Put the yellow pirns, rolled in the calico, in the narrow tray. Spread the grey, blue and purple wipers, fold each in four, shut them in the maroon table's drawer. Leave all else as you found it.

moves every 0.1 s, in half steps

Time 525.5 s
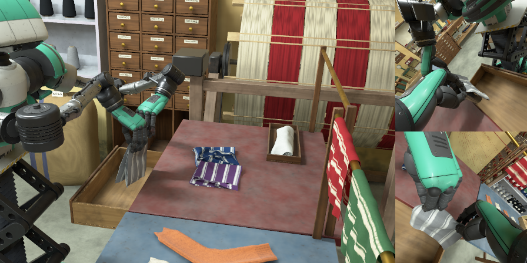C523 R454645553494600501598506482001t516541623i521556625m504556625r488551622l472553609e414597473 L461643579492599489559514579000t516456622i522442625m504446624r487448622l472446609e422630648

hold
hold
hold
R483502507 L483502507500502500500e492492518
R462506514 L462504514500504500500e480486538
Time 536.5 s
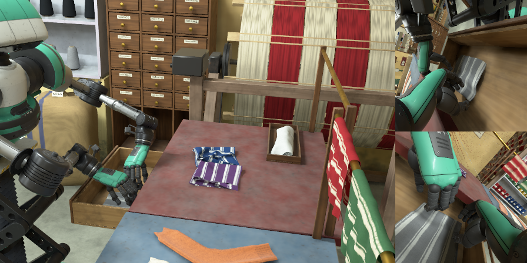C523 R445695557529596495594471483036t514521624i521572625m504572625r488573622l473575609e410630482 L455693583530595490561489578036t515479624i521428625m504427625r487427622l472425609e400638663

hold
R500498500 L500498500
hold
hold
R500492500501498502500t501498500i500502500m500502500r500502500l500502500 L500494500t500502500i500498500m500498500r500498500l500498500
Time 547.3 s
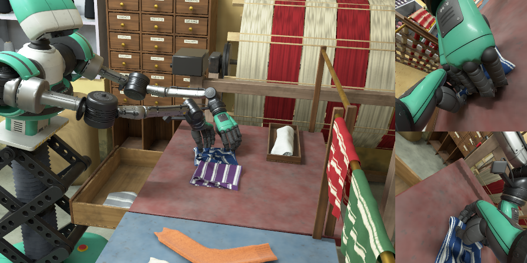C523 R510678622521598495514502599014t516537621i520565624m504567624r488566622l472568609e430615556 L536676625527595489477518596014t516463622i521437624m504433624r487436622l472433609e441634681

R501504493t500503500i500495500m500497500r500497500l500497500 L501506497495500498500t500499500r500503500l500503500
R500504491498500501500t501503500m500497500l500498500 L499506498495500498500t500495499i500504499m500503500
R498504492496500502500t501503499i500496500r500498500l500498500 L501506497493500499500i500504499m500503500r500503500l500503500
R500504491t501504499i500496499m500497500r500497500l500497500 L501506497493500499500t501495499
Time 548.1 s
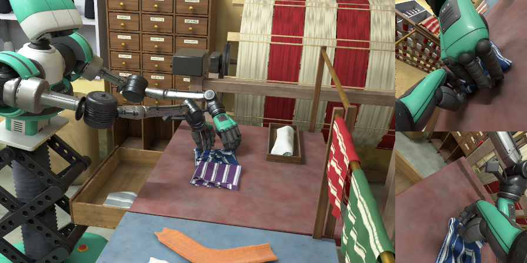C523 R510678620521598493514504599005t516541621i521560624m504563624r487561622l472562609e430615554 L536676624530593479478528593006t516460621i521440624m504438624r487441622l472439609e440637681

Ri500497500m500498500l500498500 Lt500496499
Rt500504499i500496499m500497499r500497499l500497500
Ri500496499m501497499r500497499 L500506500t500495499i500505499r500501500l501501500
Rt500505498i500496499m501497499r500497499 Lm500502499r500502500l501502500
Ri500496499r500497500l500499500
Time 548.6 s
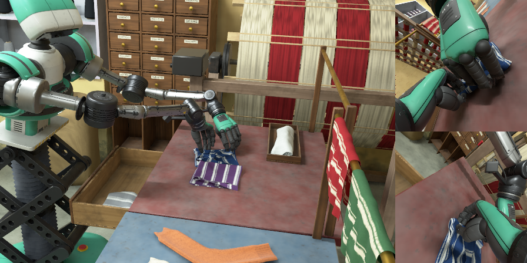C523 R510678620520598493514504599002t515542621i521558624m504561624r487559622l472559609e430615555 L536676624530593478478529593004t516459622i521441625m504440624r487443622l473441609e440637681

Lt500494498i499506498m500503499
Rm500497499 Lr500501500l500501500
hold
Li500506498
hold
hold
hold
hold
Lt500494498
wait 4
R499498498 L501498502
R498492501 L501490502503500501500
R497482504t501505499l500499500e503484496 L500480504504500500500
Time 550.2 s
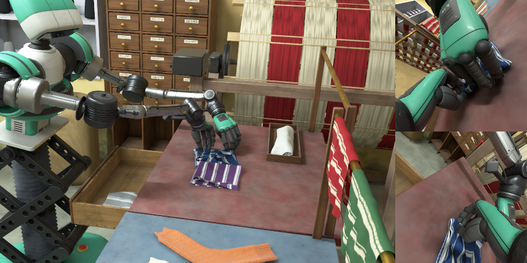C523 R510677620520598493514505599001t515542621i521557624m504560624r487557622l472559609e431615554 L536675624530593479478528593003t516459622i521441625m504441624r487444622l473442609e440637681

R497474506t501501500i500499500m500499500e504480498 L500472504505500502500
R495466507t500497502i500501501e503478494 L499464507507500501500
R492464506t500497501r500498500 L496462505508500502500
R493458504t500498501i500499500 L495458503510502502500t500498500i500503499m501501500
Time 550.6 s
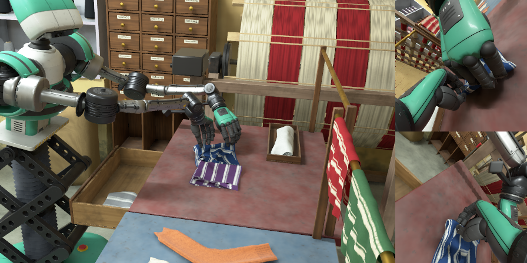C523 R509671621520598492514505599003t515540623i521558625m504559624r487557622l472558609e431610553 L536669625529594483478524594003t516459622i521442625m504441624r487444622l473442609e441634683

R493456504500502500500t500501500m500499501l500499500 L493456499510504502500t500502501i500501500m500500501
R490454503500506500500t500503499i500497499m500499500 L490454498508506502500t500501501r500501500l500501500
R485456506500506500500t500500502i500498501m500497501r500494500l500494500 L489454497508506502500i500502500
R485456506500506500500m500496500 L488458499508506502500t500499500m500501500
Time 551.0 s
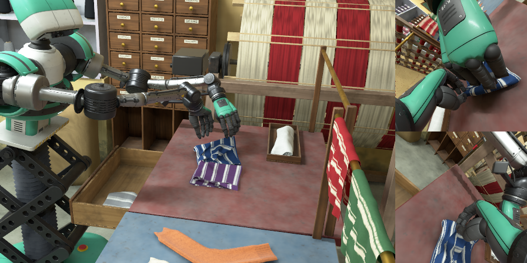C523 R507662622520598492516505599000t515541623i521556624m504558625r487554622l472556610e431606549 L534660625527595488480518596004t516460623i521443625m504441625r487445622l473443609e442630684

R485458506500508500500t500499502i500498501r501494499l501494500 L487458498508506502500t500498499i500502499m500502499r500501500l500501500
R483460507500508500500t500503500i500495500m500495500r501500499l501500500 L485460497505508502500t500496499i500503499r500501500l500501500
R484464504500506500500i500495500m500496500 L485464497505506502500t499500502i500502501m500504500r500505500l500505500
R489478501t500502500i500497500m500498500e500480491 L490480498503504501500i500500502r500503500l500503500
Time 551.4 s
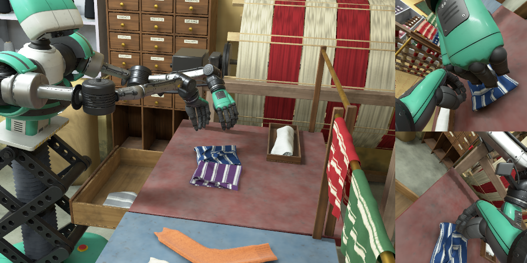C523 R504654623520598491521505598000t515541625i521553626m504553625r488550621l473552610e431601546 L531652625526596491485513598000t516458623i521445624m504443624r487447622l472445609e444627685

Rt500507498i500497498 Lt499500502i500502501m500503501
R500500500t501513496i499494497m500499499 L500500500t500497500i500505500m500504500
Rt501513495i499493497m500498499 Lt500496499i500503499m500501500
R500500500t501508497i499496498m500500499r499502501l499502500 L500500500t500498499i500500499m500498500r500498500l499498500
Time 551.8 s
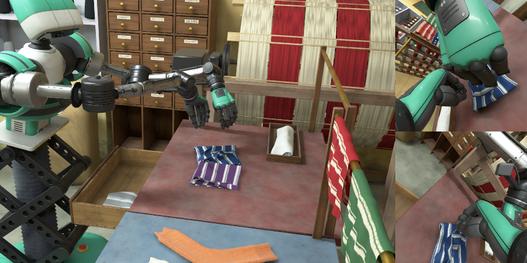C523 R503653623520598491522505598000t514545624i521553625m504552625r488551621l473553610e431600545 L531651625526596492485512598000t515458625i521447626m504448625r487449622l473447609e444627685

R500502500t501493501i500507501m499511501r499512502l499508501 L501504502500498500500t500509500i500490501m500488501r499488501l498489501
R504508500500498500500t501477502i501520502m500522502r499523501l498521501 L503508501501496502500t501518501i501479501m500483501r500478501l499480501
R508516502502496499500t501473501i501529501m500525501r500526500l500527500 L506516503502496504500t500525500i500476500m500481500r500476500l500479501
R511522503502496499500t500474500i500520499m500516500r501516499 L506520503502494504500t500521500r501485499l501485500
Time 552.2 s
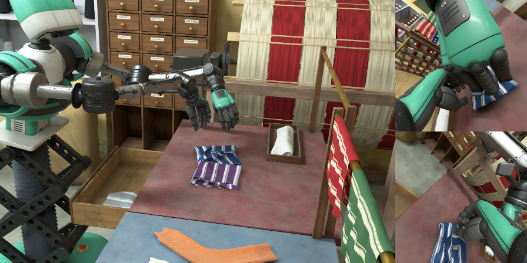C523 R504655623520598491520505598028t515527626i521571627m504571626r487572623l471572611e431601546 L532653625525597492483512598028t515473625i522429626m504431626r487429623l471429611e444627684

R514522504502496499500i500511498m500510499r501510499 L507524505503494505500m500489499r500491499l501490499
R514522504503496501500l501504499 L507524505503494505500l501494499
R514522504503496501500 L509522504502494504500l501496499
R514522504504494498500 L509522504502492504500
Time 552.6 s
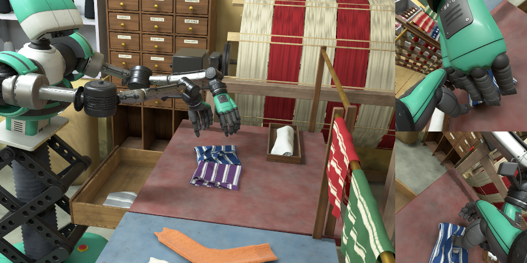C523 R507659624520598494518503598053t515513625i521581625m504581626r488581622l472583609e432605550 L533658626522597495479510597050t515486625i521421625m504421625r487421622l472419610e444627683

R513522502 L509522504502492504500
R513522502502496499500 L509522504503492505500
R513524502503496501500 L507524505503494505500
R513524502503496501500 L506522503502494504500
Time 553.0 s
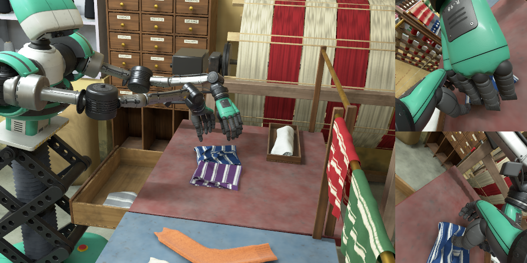C523 R510664625520598496514501599054t515512625i521581625m504581626r488581622l472583609e432608555 L535663627518598498473507596051t515486625i521421625m504420625r487421622l473418609e445627680

R510524502502496499500 L506522503501496502500
R506520503 L504520503501496502500
R505520502502498499500 L502520504
R503520501 L500520500
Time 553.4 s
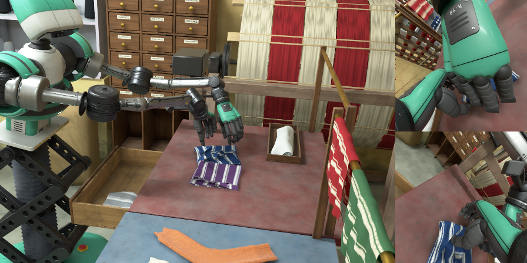C523 R511669625521598498512500599054t515512625i521581625m504581626r488581622l472583609e431611559 L536667628517599499471506595051t515486625i521421625m504420625r487421622l473418609e445627679

R502520499 L500520500
R500520500 L500518500
R500518500 L500516500
R500514500 L500512500
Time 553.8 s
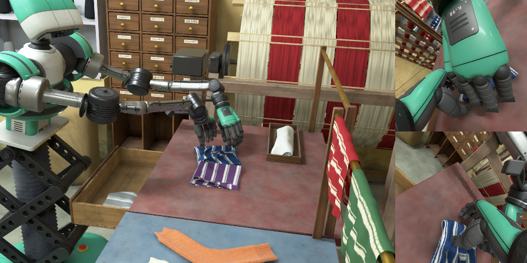C523 R512673625520598498512500599054t515512625i521581625m504581626r488581622l472583609e431614561 L536671628517599499471506595051t515486625i521421625m504420625r487421622l473418609e445628678

R500510500 L500510500
R500506500
hold
hold
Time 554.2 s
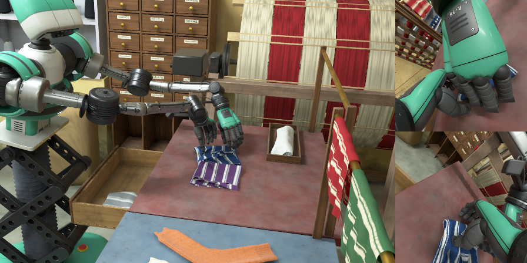C523 R512674625521598498512499599054t515512625i521581625m504581626r488581622l472583609e430614561 L536673628517599499471506595051t515486625i521421625m504420625r487421622l473418609e445629678

R498500501
hold
L500500500
R499504498 L500506500
R500510500 L497512499
R500514500 L497516499
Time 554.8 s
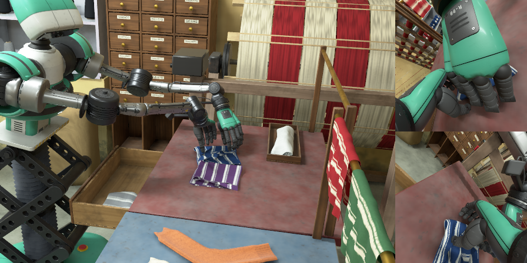C523 R512676625521598498512499599054t515512625i521581625m504581626r488581622l472583609e430615561 L536674628517599499471506595051t515486625i521421625m504420625r487421622l473418609e444629678

R500514500 L500514500
R500512500 L500512500
R500510500t500502500i500498500m500498500r500498500l500498500 L500510500t500498500i500502500m500502500r500502500l500501500
R499510498t501506500m500499500r500494500l500494500 Lt500495499m500501500r500505500l500506500
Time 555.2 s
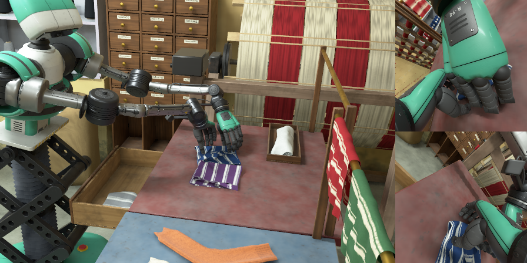C523 R512677625521598498512500599054t514512625i521581625m504581626r488581622l472583609e430616563 L536675627518598498471507595050t515486625i521421625m504421625r487421622l473418609e444630677

R500510496t501503500m500498500r500498500l500499500 L502510499t501490499i500504500m500502500
R501508493r500496500l500496500 L503510496t501486498i500507500m500502500r500504500
R501508493t502507500i499497500m500498500r500497500l500497500 L503510496501500502500m500503500r500503500l500502500
R502508492t502511499i499494499m500497499r500496500l500496500 L503510496498500501500t499502500i500501500m500501500r500501500
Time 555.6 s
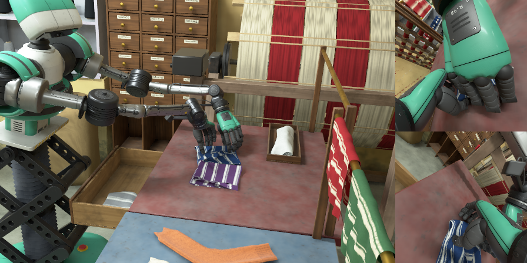C523 R511677625521598498512500599049t513515624i521579625m504579626r488576622l472578609e430616561 L536675627518598498471507595034t516473623i520425625m504423625r487426622l473424609e445629676

R501508493t502511498i500493499m500496499r500497500l500497500 L501510497t499504501i501504500m500504500r500502500l500502500
R502508495t502513498i500493499m500495499r500497500l500497500 L503510496m500504500
R500508496t502512498i500494499m500495499r500496500l500496500 L503510496500500500500t500499501i501504501r500504500l500504500
R500508496t502510499i500495500m500495500r500496500l500496500 L501510497498500501500i500504500m500504500
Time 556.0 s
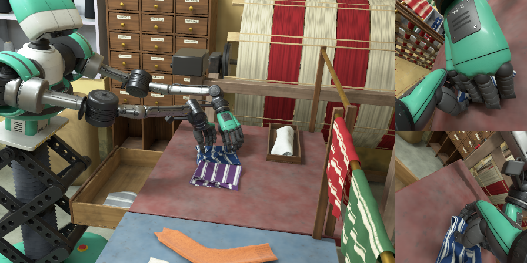C523 R511678623521598498512500599031t514526623i521571624m504574624r488572622l472574609e430616560 L537675625518598496471509595034t515477624i521429625m504427625r487428622l473426609e445630676

R500506496t502508499i500495500m500496500r500496500l500496500 L501510497t500498500i499500500m501500500r500504500l500504500
R500506496t502506499i500496500m500496500r500496500l500497500 L501512497498500501500t501491498i500504499m500502500r500504500l500504500
R501506493t502506499i500494500m500496500r500496500l500496500 L503512496497500499500t501486497i500506499m500503500
R500506491t502505499i500495499r500496500 L503510496t502485497i500506499m500504499
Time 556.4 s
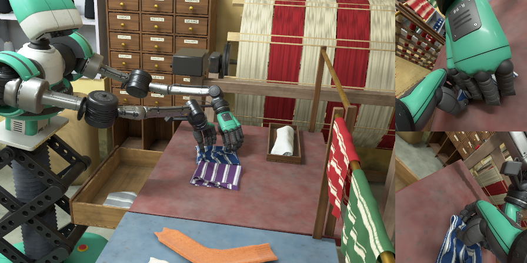C523 R511678623521598498512499599020t515533622i521568624m504569624r488567622l472570609e430616559 L537675625518598494471511595026t515471623i521432625m504430625r487433622l472431609e444630676

R500506491t501505499i500494499m500496499r500497500l500496500 L503510496497500499500i500506499m500503499r500502500l500502500
R500506491t501504499i500495499r500497500 L501510497495500498500t501492498i500506499m500503499r500502500l500502500
R500506491m500497500l501497500 L501510497495500498500r500502500l500502500
Rt501503500i500496500r500498500 L501508497495500498500t500494498i500505499m500502500r500502500l500502500
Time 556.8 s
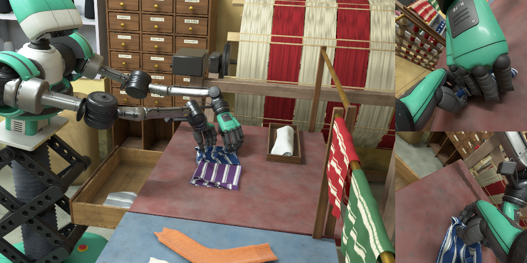C523 R511678621521598498512499599013t515537621i521564624m504565624r488564622l472566609e430617557 L537676624520598490471515594016t516465622i521435624m504434624r487436622l472434609e444631676

R498506492t501503500i500495499m500498500r500498500l500498500e501494493 L502508495495500498500t500494499m500502500r500502500
Rt501503500m500497500r500498500l500498500e501494493 Li500504499l500502500
Rt501504500i500494499m500497500r500497500l500498500 Li500503500m500502500r500502500
R501506497t501504499m500497500l500498500 Lt500497499i500503500m500502500r500502500l500502500
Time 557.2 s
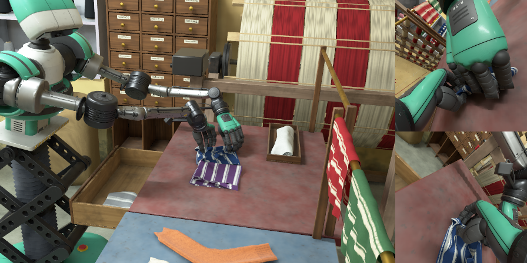C523 R511678621521598499512499599009t515539621i521563624m504563624r488562622l472563609e430616556 L537676623521597488471518594008t516460621i521439623m504436624r487438622l472436609e443632676

Rr500498500l500498500 Ll500502500
Rt501505499i500494499m500497500r500498500l500498500 L501508502m500502500r500502500l500502500
Lt500497499i500504499
Ri500494498m500497499r500498500l500498500 Ll500501500
Rt501505498i500493498m500497499r500497500l500498500 Lt500496499m500501500r500501500
Ll500501500
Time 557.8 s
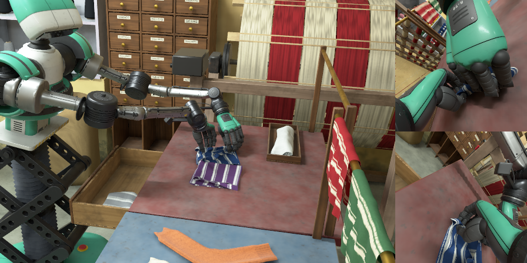C523 R511678621521598499512499599005t515541622i521561624m504561624r488558622l472559609e430616556 L537676623521597488471518594006t516459621i521440624m504438624r487441622l472438609e444632676

Lm500501500
Lr500501500
Rt502505499r500499499 Lm500502500l500501500
Lt500496499i500505499
hold
R500506496i500493498m500497499l500499500 L500508500498500501500
R499506494r500498500 L502508499496500500500t500495499r500501500l500501500
